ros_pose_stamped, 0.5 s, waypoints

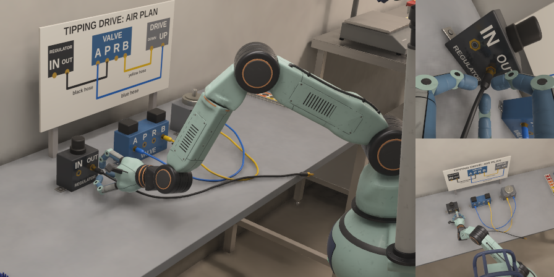R 690 35 897, 89 -35 -29, -19 -86 47, 22, tips 0 -19 132, 16 9 132, -17 9 133. Base. Camera 76 1590 1769, 19 -89 -41, -96 -25 9
pose: {position: {x: 0.6905, y: 0.0348, z: 0.8974}, orientation: {x: 0.801, y: 0.056, z: 0.537, w: 0.259}}
gripper: {position: 0.0218}
thumb: {thumb_x: 0.0000, thumb_y: -0.0193, thumb_z: 0.1321}
index: {index_x: 0.0158, index_y: 0.0091, index_z: 0.1322}
middle: {middle_x: -0.0166, middle_y: 0.0095, middle_z: 0.1328}
base: {forward: 0.0000, left: 0.0000, turn_left: 0.000}

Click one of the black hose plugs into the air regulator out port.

pose: {position: {x: 0.6944, y: 0.0325, z: 0.9000}, orientation: {x: 0.801, y: 0.056, z: 0.536, w: 0.259}}
gripper: {position: 0.0000}
thumb: {thumb_x: 0.0000, thumb_y: -0.0109, thumb_z: 0.1328}
index: {index_x: 0.0081, index_y: 0.0047, index_z: 0.1331}
middle: {middle_x: -0.0082, middle_y: 0.0045, middle_z: 0.1329}
base: {forward: -0.0001, left: 0.0000, turn_left: 0.000}
